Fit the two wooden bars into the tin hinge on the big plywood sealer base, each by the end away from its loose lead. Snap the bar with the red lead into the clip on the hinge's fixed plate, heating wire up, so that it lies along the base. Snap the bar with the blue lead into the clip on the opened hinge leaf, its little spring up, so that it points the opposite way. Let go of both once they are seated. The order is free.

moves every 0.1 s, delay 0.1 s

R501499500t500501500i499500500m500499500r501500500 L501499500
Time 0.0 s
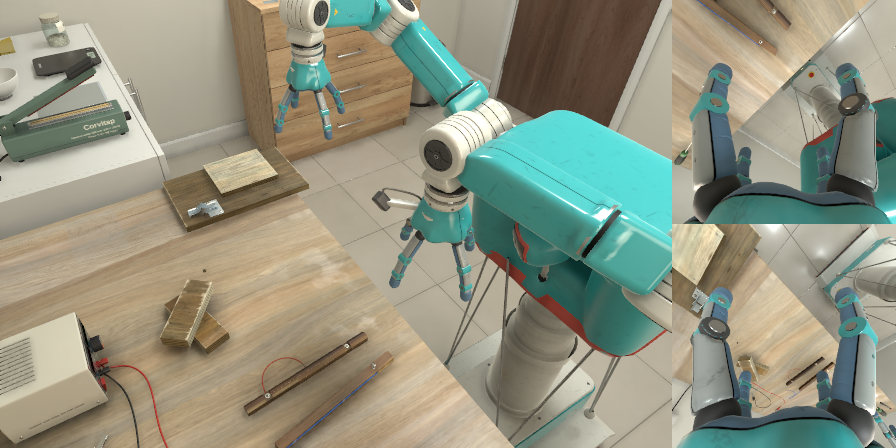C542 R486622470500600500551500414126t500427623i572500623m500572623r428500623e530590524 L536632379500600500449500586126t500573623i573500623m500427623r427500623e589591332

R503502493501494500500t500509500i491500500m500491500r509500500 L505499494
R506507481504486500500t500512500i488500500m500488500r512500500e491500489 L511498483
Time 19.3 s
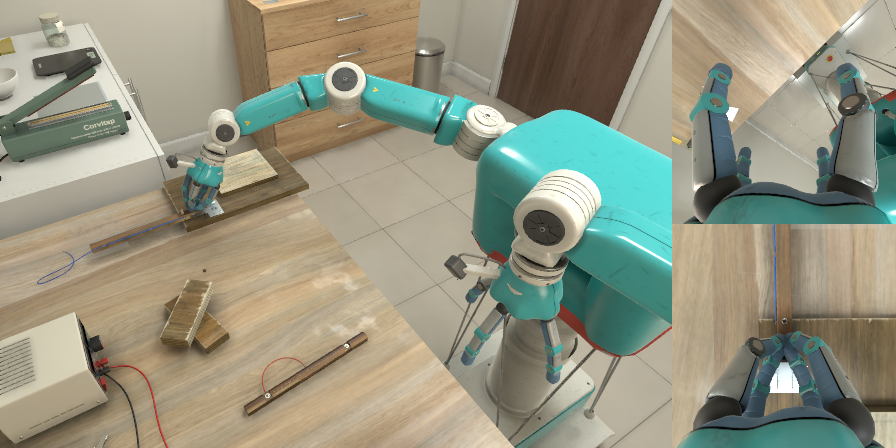C542 R411685477455586474517537591000t500493624i508500624m500506623r495500623e503624507 L556632346500600500449500586126t500573623i573500623m500427623r427500623e612594305

R500500501t500487500i511500500m500514501r486500501
R500493501t500480500i518500500m500522501r477500501
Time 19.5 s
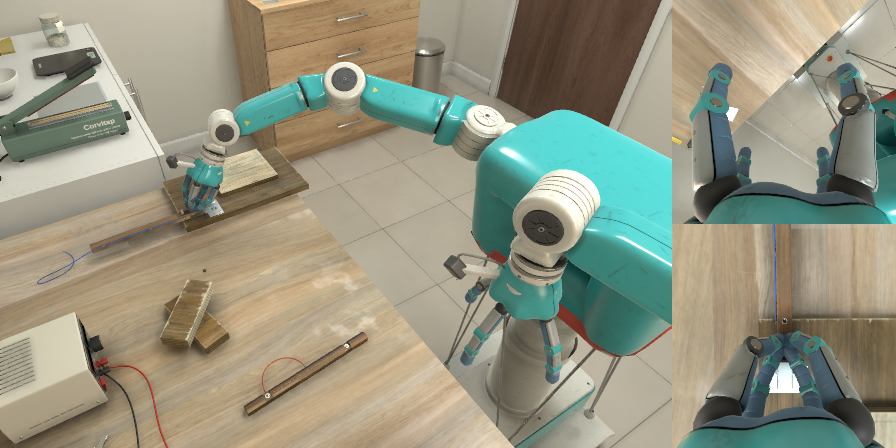C542 R411685477456586474517536592001t500493624i508500624m500507622r494500622e503624507 L555632346500600500449500586126t500573623i573500623m500427623r427500623e612594305

R502486500t500482500i517500500m500522502r476500501
R508477494m500517501r482500500e505482502
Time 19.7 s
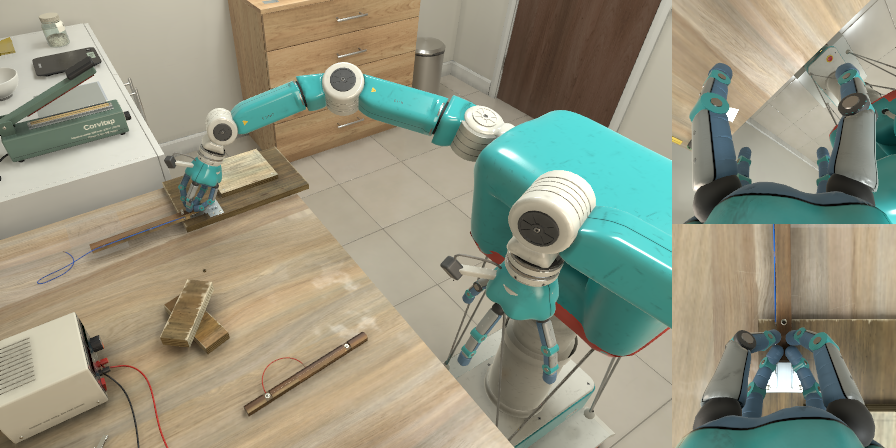C542 R411684477457587475517535592020t500482624i515500623m500515622r486500623e503623506 L555632346500600500449500586126t500573623i573500623m500427623r427500623e612594305

R514469487m500506500r493500500
R522465476501499499500t500499500m500501500r499500500
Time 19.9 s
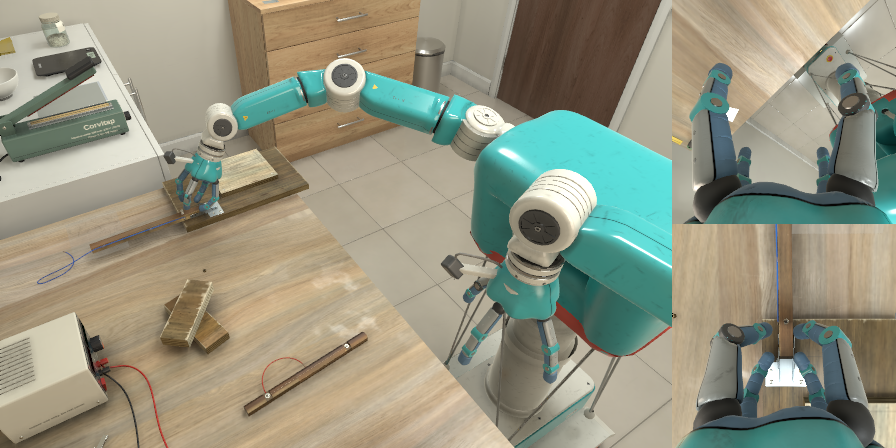C542 R412680476457587475517535592042t500473623i524500623m500528623r472500623e504620507 L555632346500600500449500586126t500573623i573500623m500427623r427500623e612594305

R530467468502499497500t500501500m500498500r502500500
R536476461503499495500
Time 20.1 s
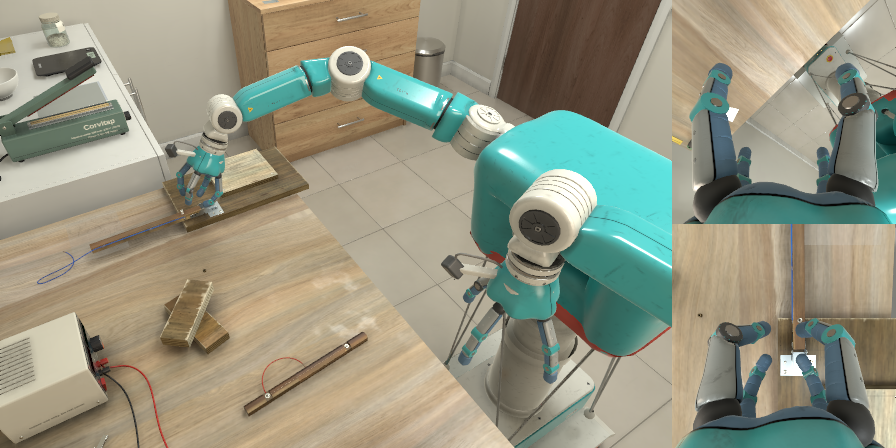C542 R417672470458587475517535592044t500472623i526500623m500530623r470500623e507613508 L555632346500600500449500586126t500573623i573500623m500427623r427500623e612594305

R538485458504499493500r502500500
R539493455505499492500m500499500e503481483
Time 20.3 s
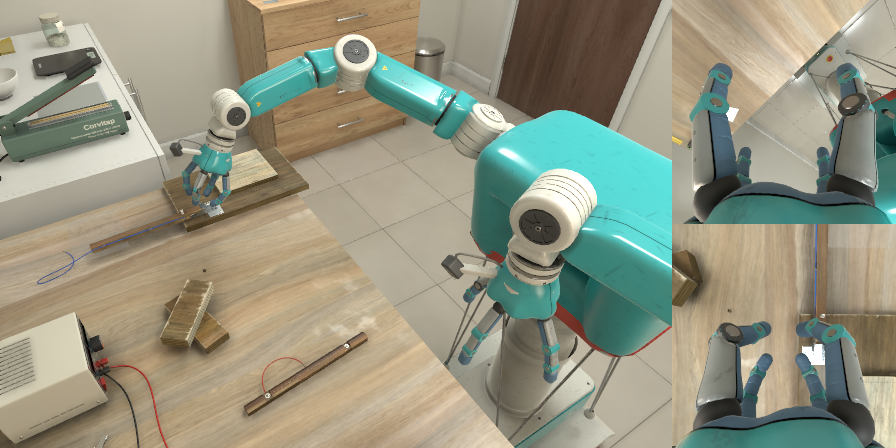C542 R424667462461589476517532593042t500473623i527500623m500528623r471500623e509608508 L555632346500600500449500586126t500573623i573500623m500427623r427500623e612594305

R540498455505499492500m500499500e501483479
R541500455505498492500m500499500r501500500e500486476
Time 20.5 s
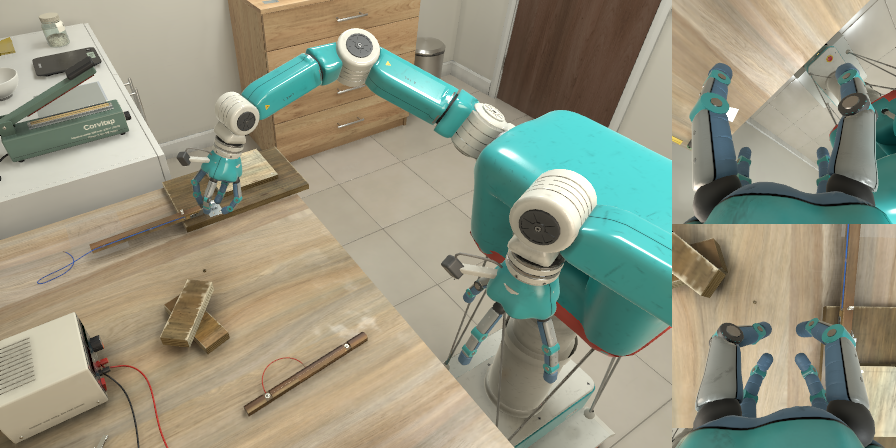C542 R433665452467592480518527594042t500473623i527500623m500528623r472500623e509603504 L555632346500600500449500586126t500573623i573500623m500427623r427500623e612594305

R540501456505498492500e500489474
R540501455505499492500e499490469
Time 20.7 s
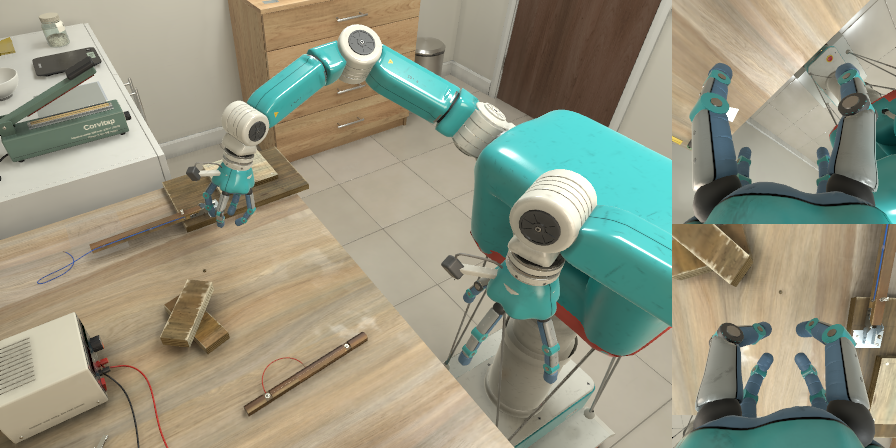C542 R442666442473595483519523596041t500473623i527500623m500527623r473500623e509600499 L555632346500600500449500586126t500573623i573500623m500427623r427500623e612594305

R541501455504499492500e500491468
R541501455504499492500
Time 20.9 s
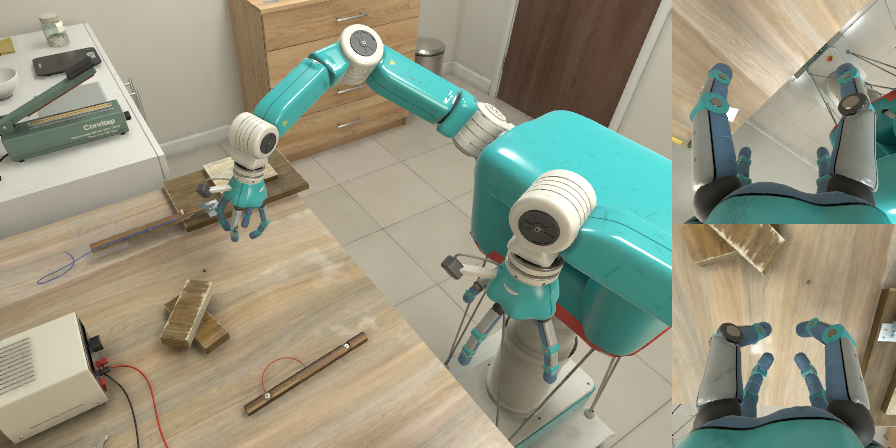C542 R451666432479597487519518597041t500473623i527500623m500527623r473500623e509598493 L555632346500600500449500586126t500573623i573500623m500427623r427500623e612594305

R541501455505499492500
R540501455505499492500
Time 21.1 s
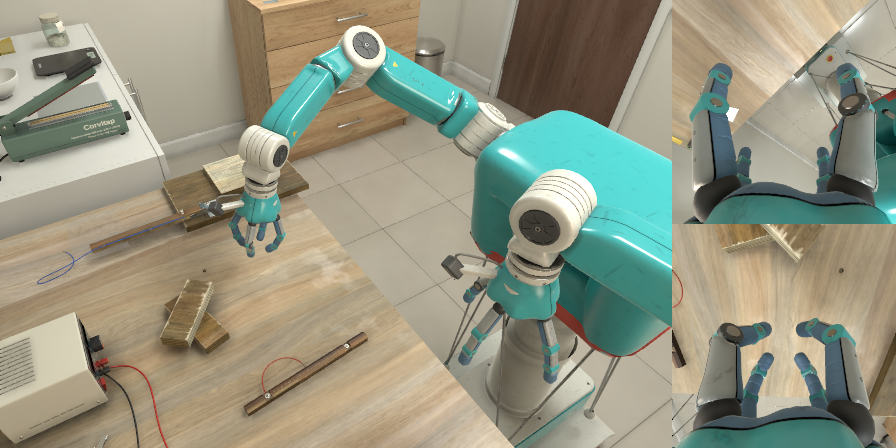C542 R460667422485598490519513597041t500473623i527500623m500527623r473500623e509596485 L555632346500600500449500586126t500573623i573500623m500427623r427500623e612595305

R540502456505499493500
R540505456505498493500e505502456
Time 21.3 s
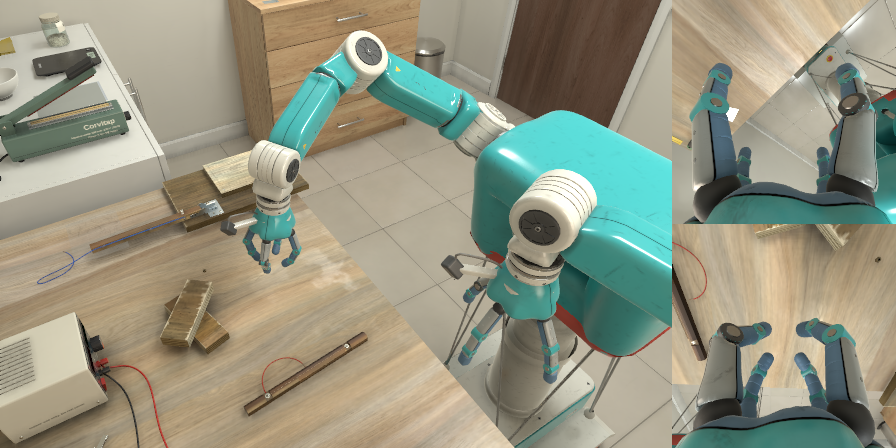C542 R469667412490599494519508598041t500473623i527500623m500527623r473500623e510596477 L555632346500600500449500586126t500573623i573500623m500427623r427500623e612594305

R539508456505498492500e507506455
R537512458504499493500
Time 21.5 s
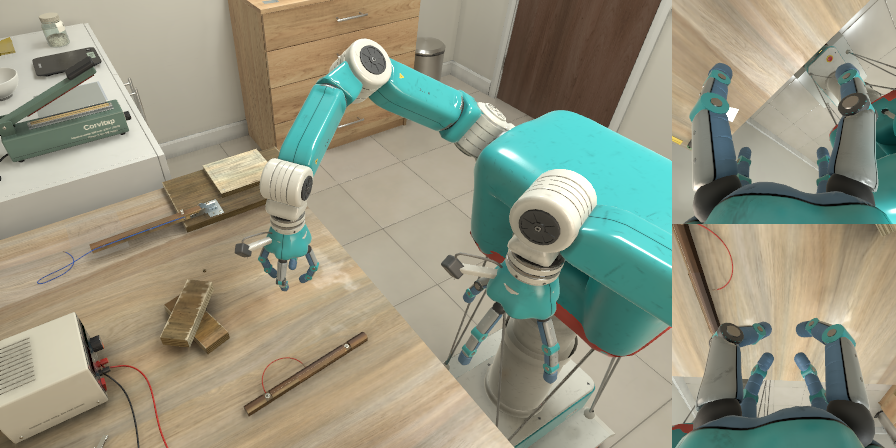C542 R478669403496600498518503598041t500473623i527500623m500527623r473500623e511596467 L555632346500600500449500586126t500573623i573500623m500427623r427500623e612594305

R535515462504499494500
R530516468503499495500
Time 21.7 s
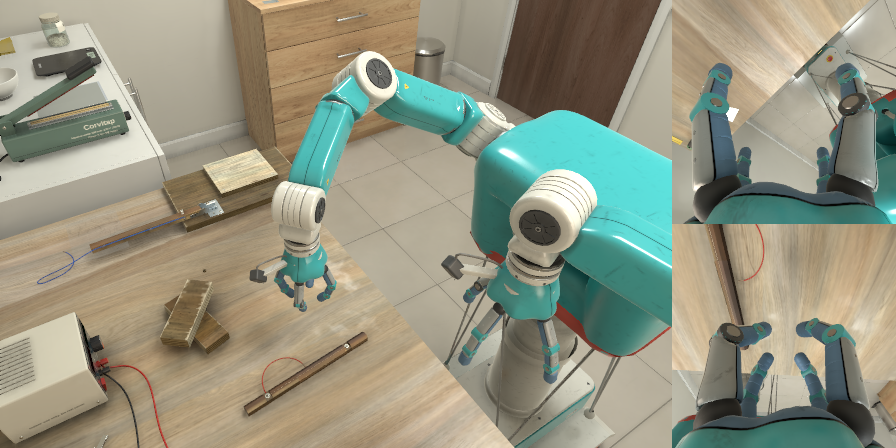C542 R486672393502600501517498598041t500473623i527500623m500527623r473500623e512598457 L555632346500600500449500586126t500573623i573500623m500427623r427500623e612594305

R523515474502500496500
R516511483502500497500
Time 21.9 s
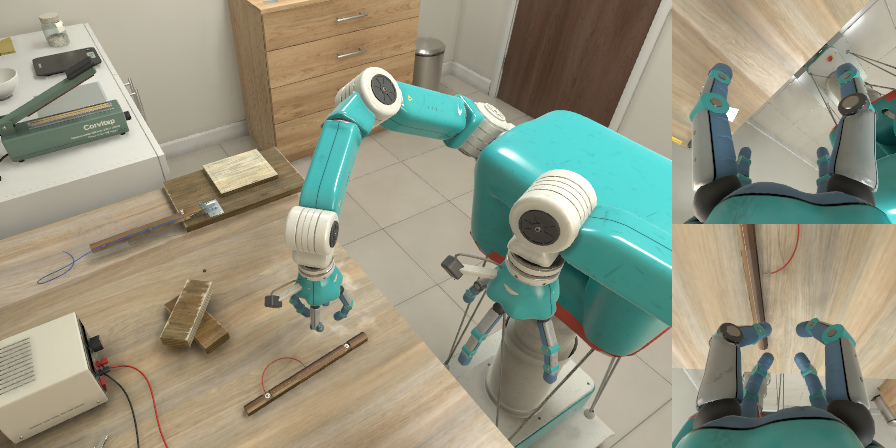C542 R493675385506600504516495599041t500473623i527500623m500527623r473500623e514602449 L555632346500600500449500586126t500573623i573500623m500427623r427500623e612594305

R512508488
R506503495500500499500
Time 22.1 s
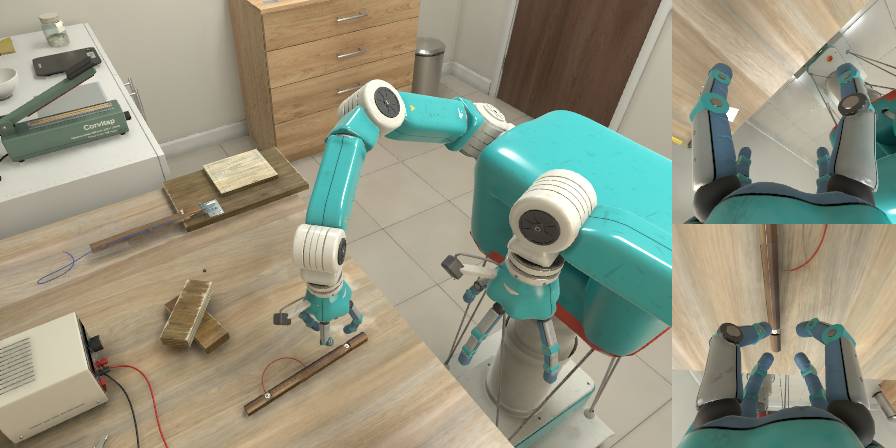C542 R497678381508599506516493598041t500473623i527500623m500527623r473500623e515605444 L555632346500600500449500586126t500573623i573500623m500427623r427500623e612594305

R502500499
hold
